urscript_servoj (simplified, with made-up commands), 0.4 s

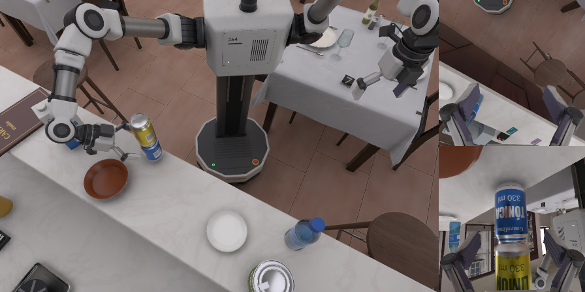R joints 141 43 75 14 -88 -122, 527 -406 96, -10 81 -58, -99 -12 1, 96. L joints 156 0 63 0 -93 0, 564 247 313, 0 0 -100, 0 100 0, 96. Torso joints 761. Camera 964 -186 818, -49 5 -87, 8 100 1
right: servoj([2.4627, 0.7550, 1.3099, 0.2431, -1.5336, -2.1357])
right: rq_move(0)
left: servoj([2.7281, 0.0015, 1.0967, -0.0013, -1.6303, -0.0007])
left: rq_move(0)
set_torso([0.761])

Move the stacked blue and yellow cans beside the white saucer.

right: servoj([2.4659, 0.7362, 1.4379, 0.2709, -1.4080, -2.1728])
left: servoj([2.7288, 0.0004, 1.0973, -0.0002, -1.6299, -0.0002])
